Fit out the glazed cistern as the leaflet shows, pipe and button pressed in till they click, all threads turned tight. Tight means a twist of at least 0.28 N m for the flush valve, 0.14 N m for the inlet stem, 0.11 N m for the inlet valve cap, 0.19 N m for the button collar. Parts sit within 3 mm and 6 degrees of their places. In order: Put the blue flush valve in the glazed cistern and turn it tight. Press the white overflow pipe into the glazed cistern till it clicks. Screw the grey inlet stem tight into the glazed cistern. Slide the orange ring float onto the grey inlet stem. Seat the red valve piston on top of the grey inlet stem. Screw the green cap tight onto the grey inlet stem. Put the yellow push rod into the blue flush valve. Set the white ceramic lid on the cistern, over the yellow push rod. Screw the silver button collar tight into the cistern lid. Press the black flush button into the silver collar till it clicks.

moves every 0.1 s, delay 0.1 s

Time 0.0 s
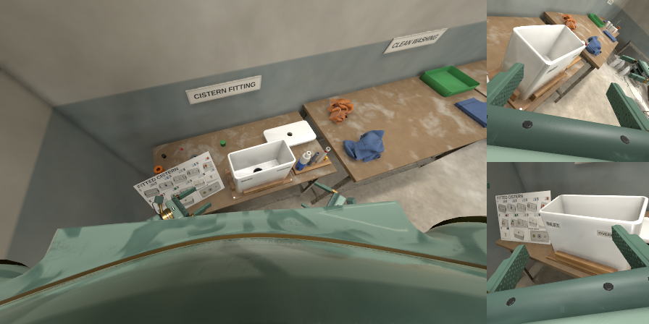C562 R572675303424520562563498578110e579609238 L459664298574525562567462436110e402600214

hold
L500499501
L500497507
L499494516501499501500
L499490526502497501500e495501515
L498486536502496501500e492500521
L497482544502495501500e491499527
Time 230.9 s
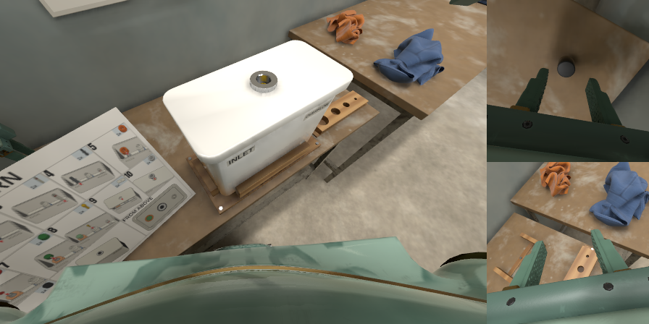C562 R603535369525557578595499470060e630530271 L334613314500600500428500569051e366537253

L500516498
L500515499
L500511500
hold
L501501499
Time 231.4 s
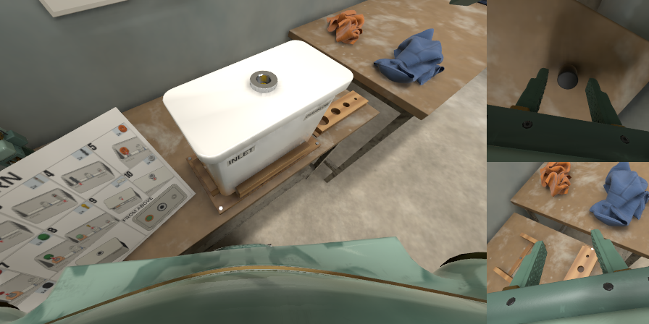C562 R603535369525557578595499470060e630530271 L334620314500600500428500569051e367540254

hold
L500499500500500500460
L500499500500500500460
L500500500500500500460
L500500499500500500475
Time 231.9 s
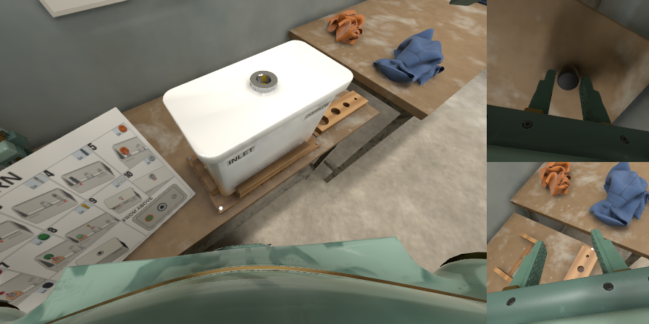C562 R603535369525557578595499470060e630530271 L334621314500600500428500569026e367540254

hold
hold
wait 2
L500494500
L500486500
L502476499
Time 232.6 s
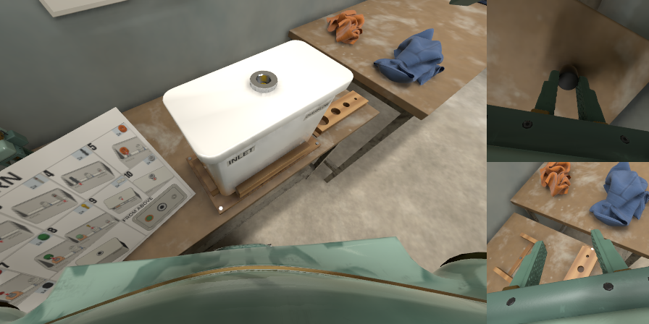C562 R603535369525557578595499470060e630530271 L334619314500600500428500569024e367540254

L506467500
L513459500
L521454501
L528454501e496484486
L534457502
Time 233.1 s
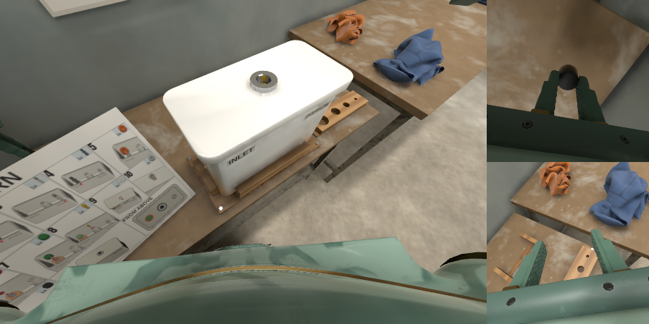C562 R603535369525557578595499470060e630530271 L341599314500600500428499569024e364534246

L539460503
L543463503
L546466503
L547468503
L548471504
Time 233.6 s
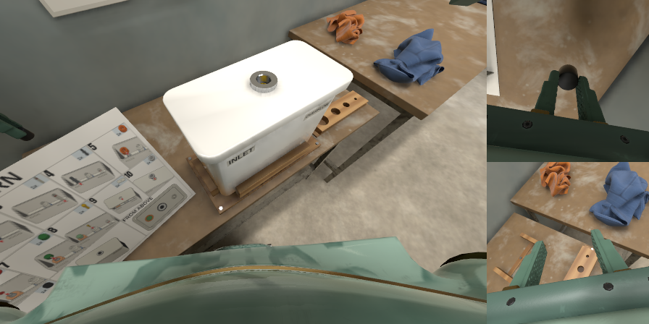C562 R603535369525557578595499470060e630530271 L363579316499600501428499569024e363528243

L550473504
L552475504
Re500499500 L553476503e507483517
L553477503e509481519
L553478504e511480521
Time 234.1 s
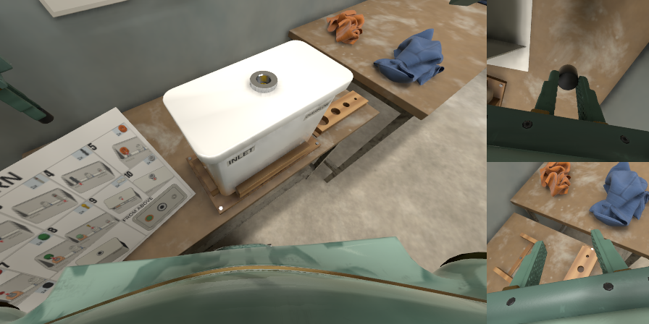C562 R603535369525557578595499470060e630530271 L390565317499600500428499569024e366522249

L554480504
L555481504500500500500
L554481504
L553482504
L554482504
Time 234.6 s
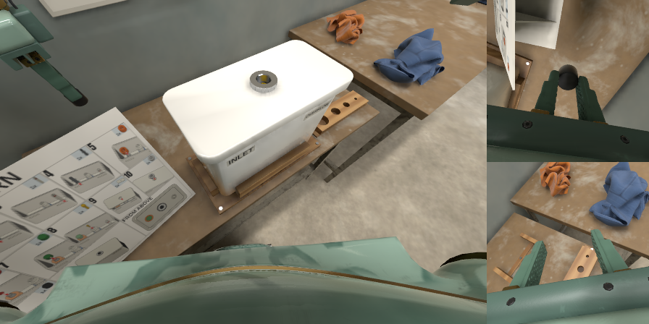C562 R603535369525557578595499470060e630529271 L418555320499600500428499569024e373511261

L554484503
L554484503
L555484504
L554485504
L555485504
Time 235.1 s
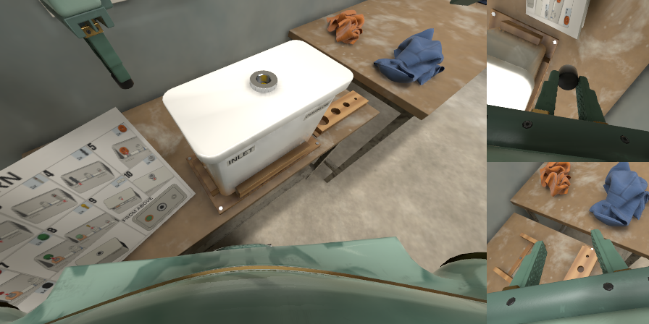C562 R603535369525557578595499470060e630529271 L447546322499600500428499569024e389499275

L555485504
L554487504500500499500
L554488504
L554489504
L555491504
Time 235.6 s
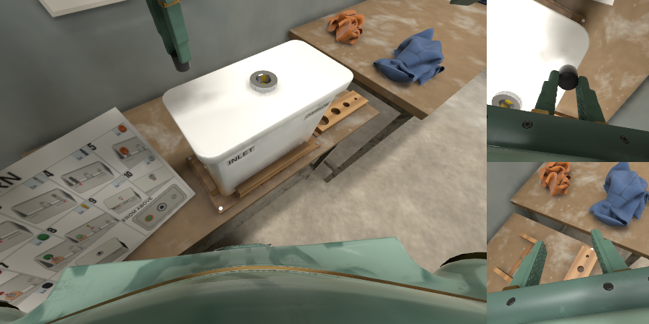C562 R603535369525557578595499470060e630529271 L476539324499600499428500569024e412490285

L556493504
L554497504
L550502504
L539509504e535515511
L529514503
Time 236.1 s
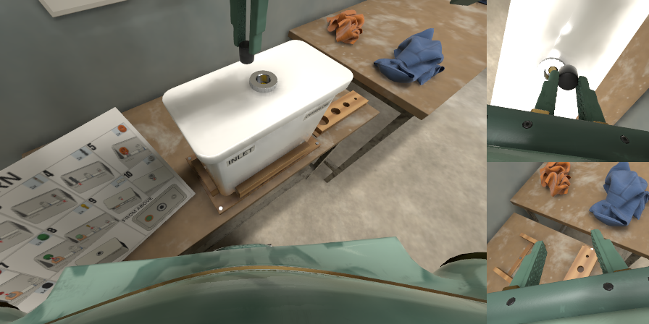C562 R603535369525557578595499470060e629529271 L504538325499600500428500569024e439488290

L517516502
L508513501
L502508500
hold
hold
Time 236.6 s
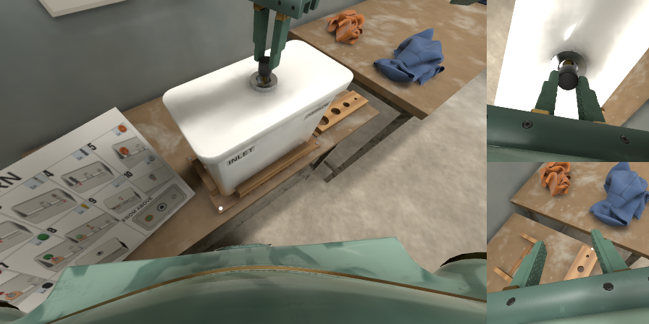C562 R603535369525557578595499470060e630529271 L511545326500600500428500569024e447494294

L499499499
hold
hold
L500502500
L500504500
L499505499
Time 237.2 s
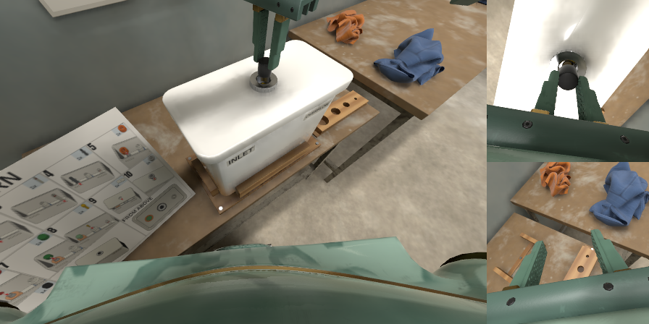C562 R603535369525557578595499470060e629529271 L511545326500600500428500569024e446495294

L499505499
L499505499
L500505500
L500505500
L500505499
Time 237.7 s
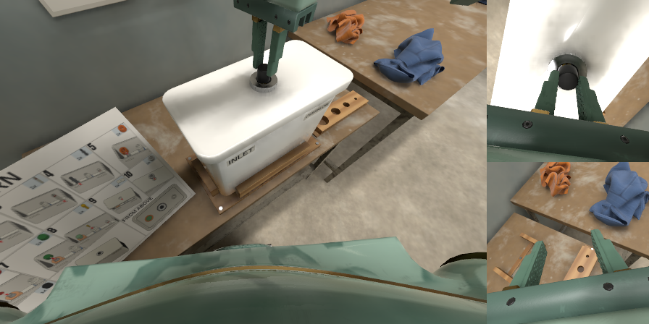C562 R603535369525557578595499470060e629529271 L511548326500600500428500569024e446496295

L500505499
L500505499
L500505500
L499505500
L499504499
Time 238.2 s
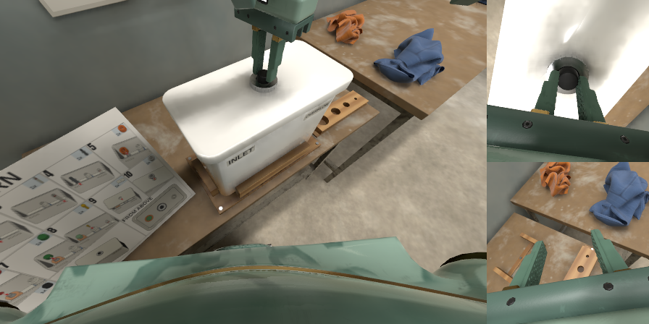C562 R603535369525557578595499470060e629529271 L511551326500600500428500569024e445497295

L500500500
hold
hold
L499500499
hold
